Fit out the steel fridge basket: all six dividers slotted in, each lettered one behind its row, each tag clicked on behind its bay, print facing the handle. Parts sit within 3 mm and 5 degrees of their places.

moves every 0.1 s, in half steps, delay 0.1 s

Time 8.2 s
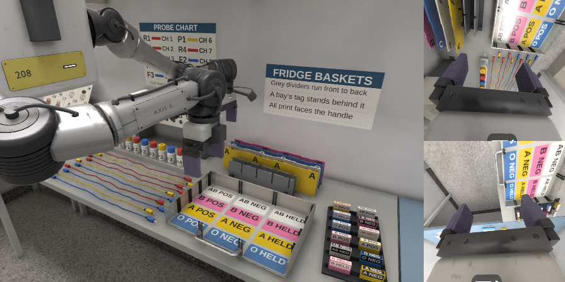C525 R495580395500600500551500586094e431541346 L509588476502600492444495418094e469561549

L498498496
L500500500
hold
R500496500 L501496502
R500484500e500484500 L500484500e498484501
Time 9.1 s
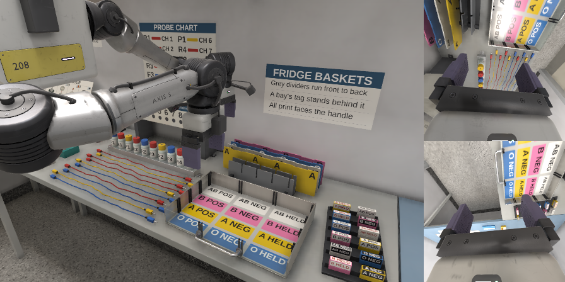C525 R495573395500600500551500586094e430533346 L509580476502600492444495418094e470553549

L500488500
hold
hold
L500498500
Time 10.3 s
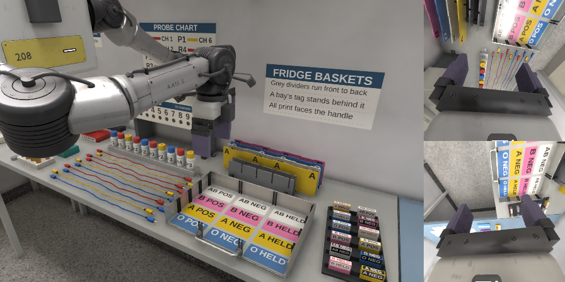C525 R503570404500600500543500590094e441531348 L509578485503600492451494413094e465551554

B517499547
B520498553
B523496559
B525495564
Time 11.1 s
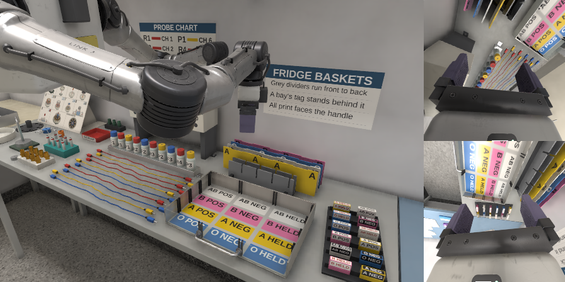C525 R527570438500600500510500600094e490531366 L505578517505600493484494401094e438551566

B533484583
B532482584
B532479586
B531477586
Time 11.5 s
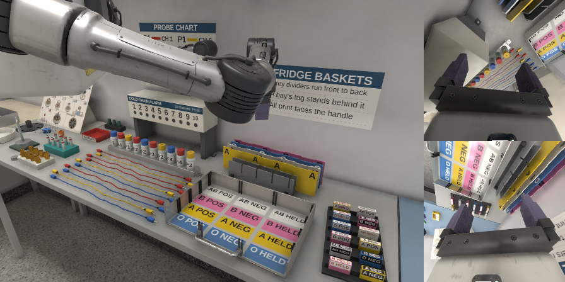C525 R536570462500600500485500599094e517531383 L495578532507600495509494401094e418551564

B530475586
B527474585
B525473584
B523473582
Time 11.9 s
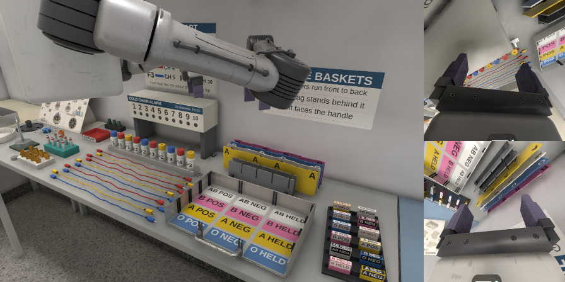C525 R537570483500600500461500592094e539531402 L479578541508600497534494406094e397551553

B520473578
B516473575
B514474572
B512476567
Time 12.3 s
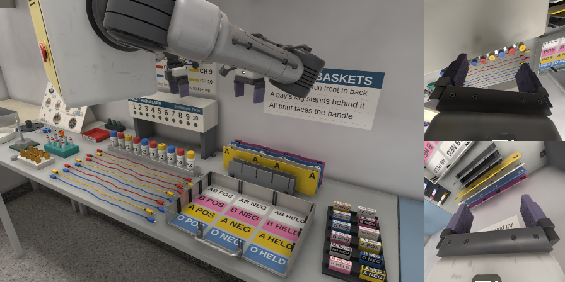C525 R531571499500600500441500581094e551531421 L462578543508600498554494416094e379551536

B509478562
B507480556
B506483550
B504485544
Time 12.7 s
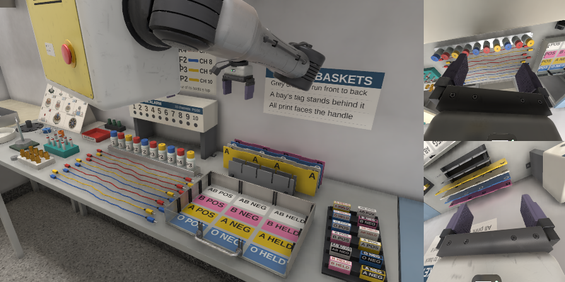C525 R523570510500600500428500570094e556531435 L447578541508600500567494426094e367551520

B502487537
B502489530
B502492523
B501495516
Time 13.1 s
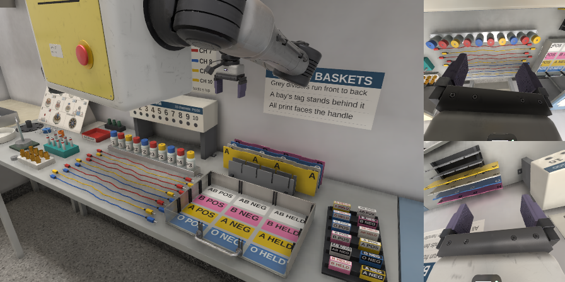C525 R517570514500600500422500563094e557531443 L439578538508600501574494433094e361551509

B500498508
hold
hold
R500500500
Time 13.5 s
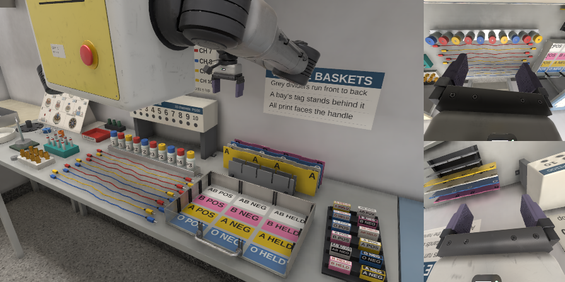C525 R516570515500600500421500562094e556531444 L437578538508600501575494434094e360551508

hold
hold
R500500500500500500460
R504504494500496500460
R508508488500488500460
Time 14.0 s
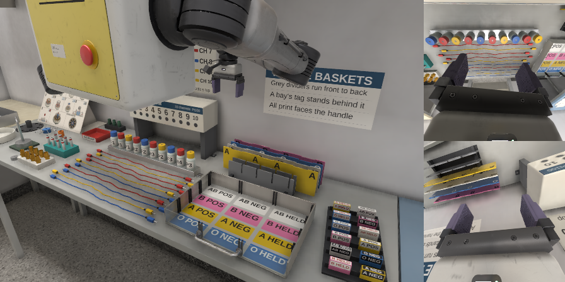C525 R516571514500600500421500561088e557531444 L437578538508600501575495434094e360551508

R514516478500478500460
R519522469500470500460
R523528463500466500460
R524528462500464500460
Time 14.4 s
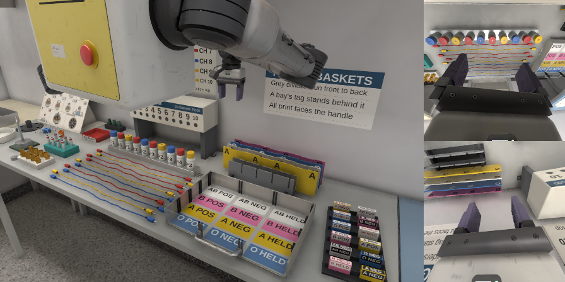C525 R519575508500600500410500544052e562533438 L437578538508600501575494434094e360551508

R524528462500462500464
R524528462500462500500
R524530462500462500500
R526528461498462501500
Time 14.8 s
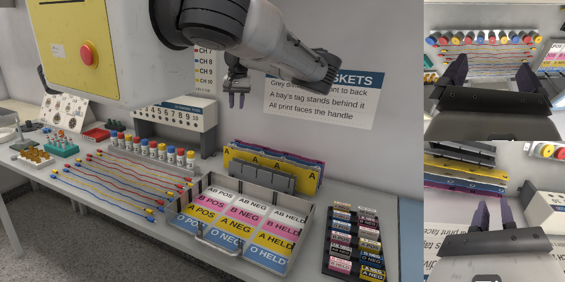C525 R525581500500600501401500517016e568535431 L437578538508600501575494434094e360551508

R525528460498462501500
R524528460500462500500
R524530460500462500500
R524530462500462500500e525496464
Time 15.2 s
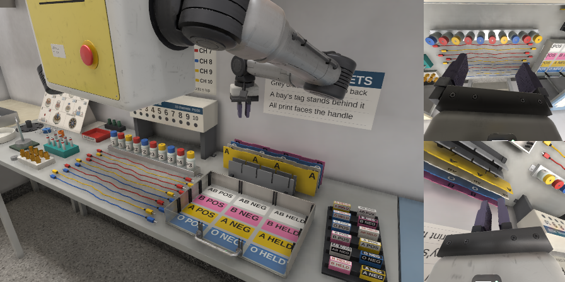C525 R530587492500600500401500489016e573537423 L437578538508600501575494434094e360551508

R525528464500464500500
R524526465500464500500
R518526467500462500500
R516524473500462500500
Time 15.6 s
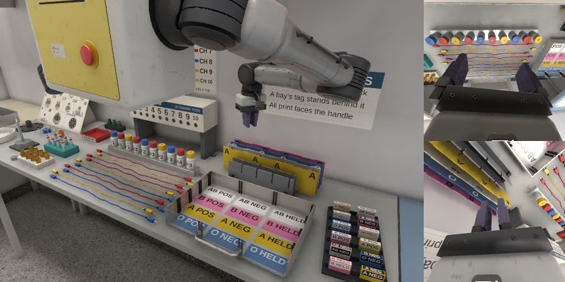C525 R535593484500600500408500462016e578536416 L437578538508600501575494434094e360551508

R515522480500462500500
R512522483500464500500
R510524484500470500500
R511530482499474498500
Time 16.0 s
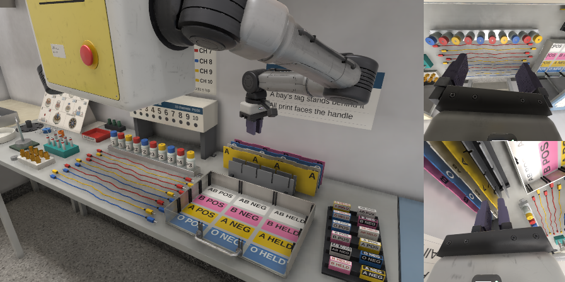C525 R538599480500600500422500438016e579536412 L437578538508600501575494434094e360551508

R513552476500472500500
R518574472500470500500
R513584476500468500500
R508576488500470500500
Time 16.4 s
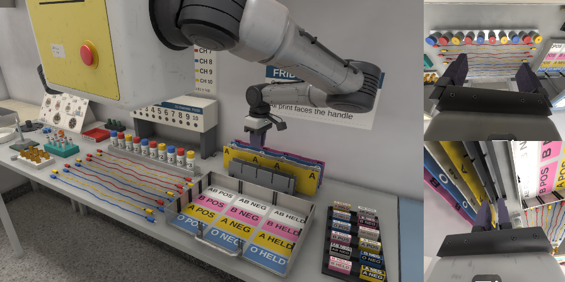C525 R541612475500600500435500424016e579541408 L437578537508600501575494434094e360551508

R503558497500482500500e489516505
R502540499
R501520502
hold
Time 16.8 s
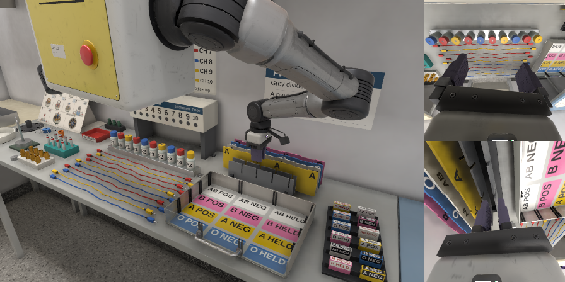C525 R541621475500600500442500419016e577544409 L437578538508600501575495434094e360551508

R500500500
hold
R502502499
R503512497
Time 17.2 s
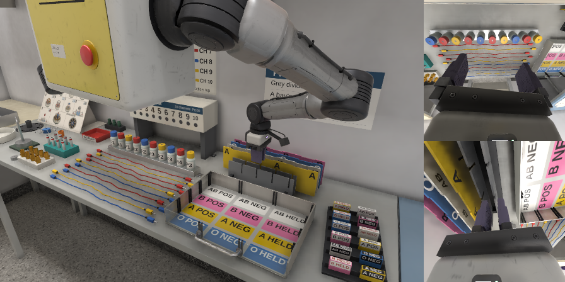C525 R541621475500600500442500419016e577544408 L437578538508600501575494434094e360551508

R508528494
R508552494
R503568497
R499560498
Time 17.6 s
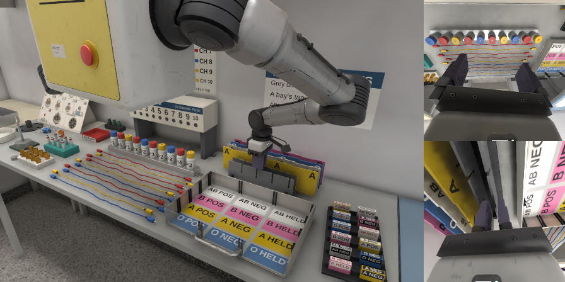C525 R542633474500600500442500419016e574548408 L437578538508600501575495434094e360551508

R500542500500498500484
R503522501
R500512500
hold
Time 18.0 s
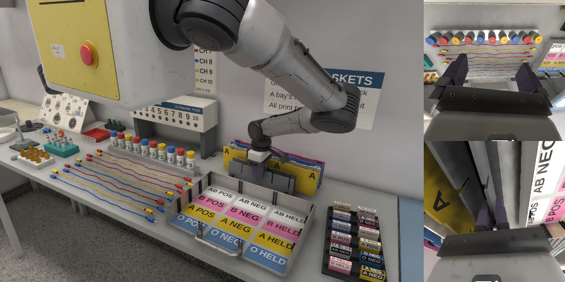C525 R542637474500600500442500418004e572551409 L437578538508600501575495434094e360551508

hold
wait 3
R499488498
R499470498
R500446500
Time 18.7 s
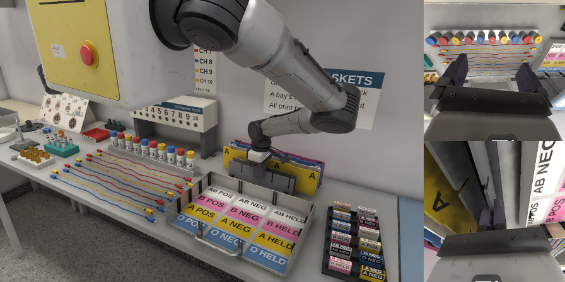C525 R542635474500600500442500418004e573550408 L437578538508600501575495434094e360551508

R497428499500496500500
R493416494500484500500e532454494
R487418486500474500500e531452495
R483436482500474500500
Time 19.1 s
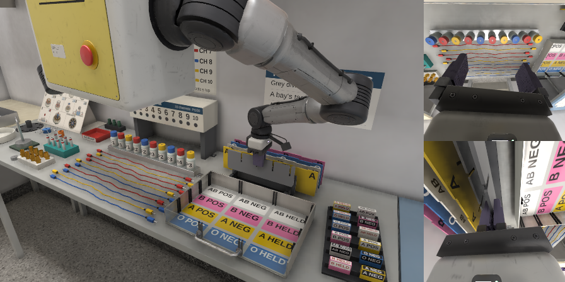C525 R541620473500600500449500414004e579542407 L437578538508600501575494434094e360551508

R479456479500476500500
R480474481498476501500
R484484483498472501500
R481486482500466500500
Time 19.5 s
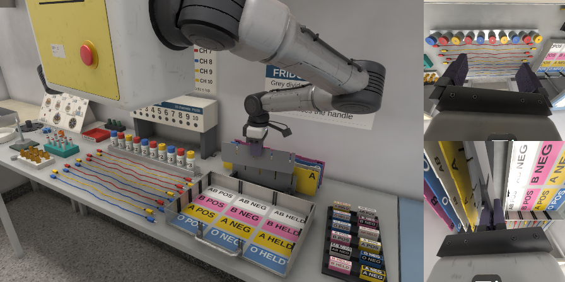C525 R537612469500600500466500406004e581538405 L437578538508600501575494434094e360551508

R477486478500462500500
R471486470500462500500
R465486463500464500500
R462484460500464500500
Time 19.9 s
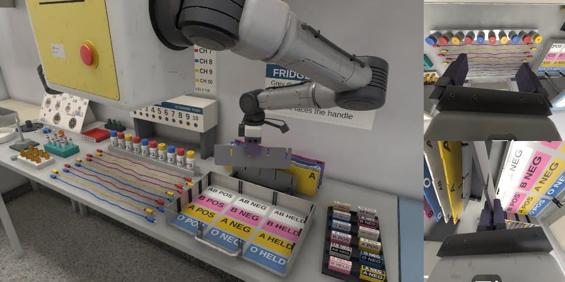C525 R532609463500600500492500400004e583536404 L437578538508600501575494434094e360551508

R460486461500462500500
R461486463500462500500
R460486461498462501500e502490508
R460486461498462501500e501490511
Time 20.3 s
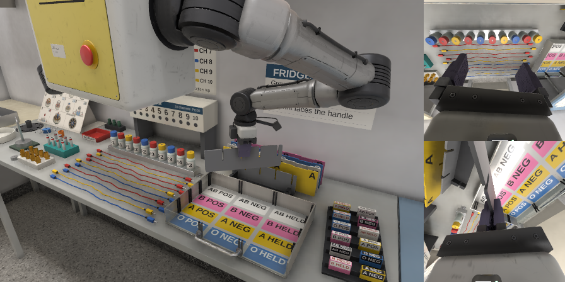C525 R523606454500600500523500403004e583535405 L437578538508600501575494434094e360551508

R464488464500462500500
R468492469500462500500
R471494471500464500500
R476498476498464501500
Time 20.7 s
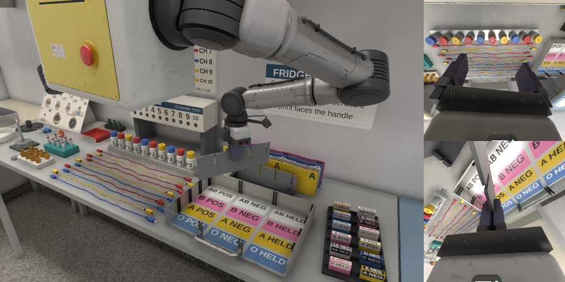C525 R516604447500600500547500411004e583534407 L437578538508600501575494434094e360551508

R480502481498464501500
R484504483500470500500
R484508485500476500500
R479524479500476500500
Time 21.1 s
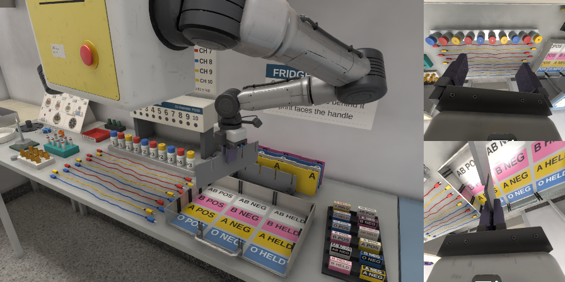C525 R512604443500600500566500425004e582534409 L437578538508600501575495434094e360551508

R473540475500472500500
R477558478500468500500
R487566486500470500500
R496558495500482500500
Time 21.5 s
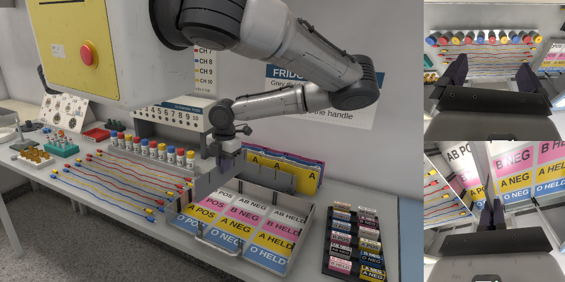C525 R508614439500600500581499441004e578540411 L437578538508600501575495434094e360551508

R499540498500492500500
R500520500
R500506500
hold
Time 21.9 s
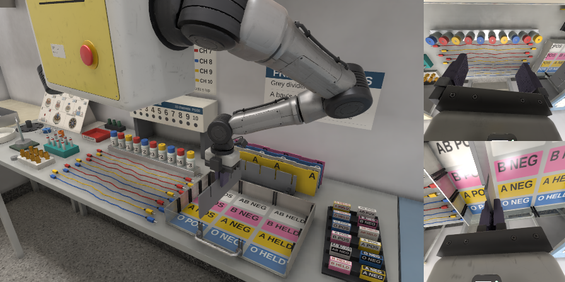C525 R507622438500600500584500446004e577542411 L437578538508600501575495434094e360551508

hold
R502504499
R503512497
R501516497
R500518500
